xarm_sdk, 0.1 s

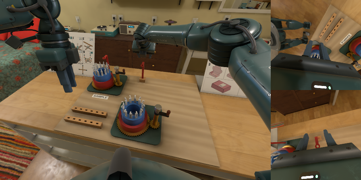R 728 -124 203, 61 -18 -77, -29 -96 -1, 52. L 405 171 273, -19 3 -98, 98 -2 -19, 24. Base. Head -6 43. Camera 112 -8 509, 73 -7 -68, -10 -100 0
right.set_servo_cartesian([728.4, -123.8, 202.6, -179.5, -39.6, -17.2])
right.set_gripper_position(402)
left.set_servo_cartesian([404.7, 171.0, 272.9, -168.9, -1.5, 88.4])
left.set_gripper_position(187)
base.move(0.0, 0.0, 0.0)
head.move(-5.7, 42.9)

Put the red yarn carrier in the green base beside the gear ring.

right.set_servo_cartesian([737.9, -117.5, 188.4, -180.2, -40.7, -17.1])
left.set_servo_cartesian([399.1, 202.6, 270.8, -166.5, -2.1, 109.4])
base.move(-0.1, -0.1, 0.0)
head.move(-5.5, 43.0)
